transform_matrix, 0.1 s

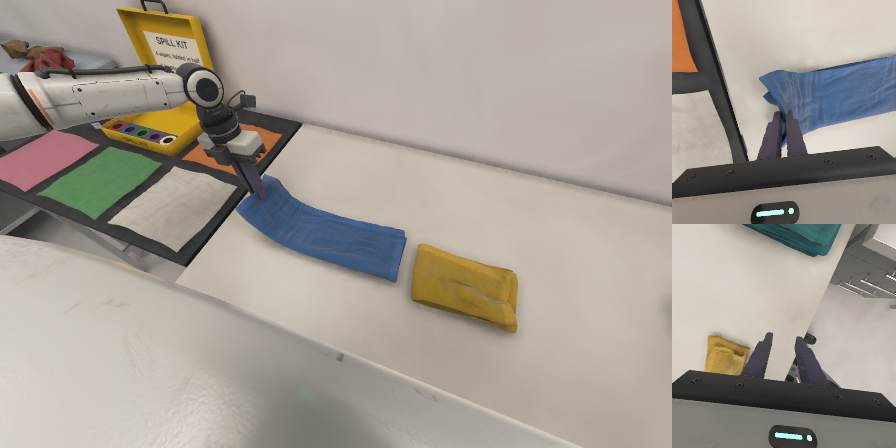R 287 -428 1013, 0 0 -100, -98 -19 0, 40. L 466 357 895, 0 -15 -99, -2 -99 15, 8. Base. Head 20 54. Camera 138 25 1350, 55 20 -81, 34 -94 0
right matrix: 0.190 -0.982 0.000 0.287 -0.982 -0.190 0.002 -0.428 -0.002 -0.001 -1.000 1.013; gripper: 0.040
left matrix: 1.000 -0.024 0.002 0.466 -0.024 -0.989 -0.148 0.357 0.005 0.148 -0.989 0.895; gripper: 0.008
base: 0.000 0.000 0.000
head: 0.352 0.950

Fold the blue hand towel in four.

right matrix: 0.190 -0.982 0.000 0.287 -0.982 -0.190 0.003 -0.428 -0.002 -0.001 -1.000 1.013
left matrix: 1.000 -0.023 -0.005 0.466 -0.023 -0.994 -0.104 0.332 -0.002 0.105 -0.995 0.923
